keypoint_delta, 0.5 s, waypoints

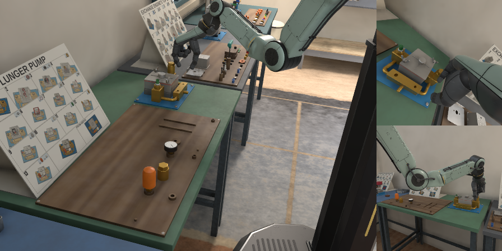R 16 553 1526, 0 100 0, -96 -1 28, 22, tips 20 25 148, 20 80 149, 8 52 89, -13 49 79. Base. Camera 1458, 3 48 88, 100 -6 0

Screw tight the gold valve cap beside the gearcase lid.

R464502487505499496495500499t500500500i499511501m500501500r500500500 B500500500
